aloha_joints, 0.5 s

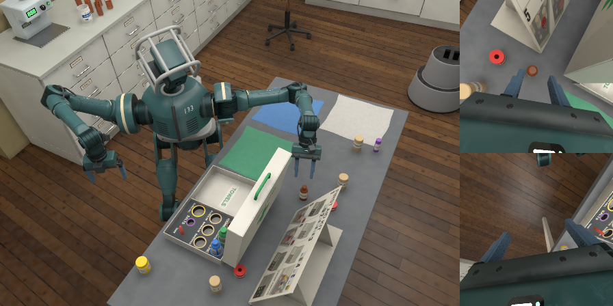R joints -24 138 40 102 -47 87 -142, 406 -255 229, 0 0 -100, 0 100 0, 110. L joints 103 96 -86 103 -82 77 -10, 423 493 132, 48 -15 -87, -30 -95 0, 48. Torso joints 251. Base. Camera 1366 211 1343, -67 0 -74, 8 99 -8
[1.805, 1.678, -1.507, 1.797, -1.438, 1.351, -0.176, 0.44, -0.411, 2.406, 0.703, 1.786, -0.816, 1.516, -2.482, 1.00, 0.251, 0.000, 0.000, 0.000]

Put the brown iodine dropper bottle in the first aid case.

[1.781, 1.616, -1.518, 1.722, -1.430, 1.318, -0.220, 0.44, -0.412, 2.407, 0.703, 1.785, -0.816, 1.516, -2.483, 1.00, 0.251, 0.000, 0.000, 0.000]
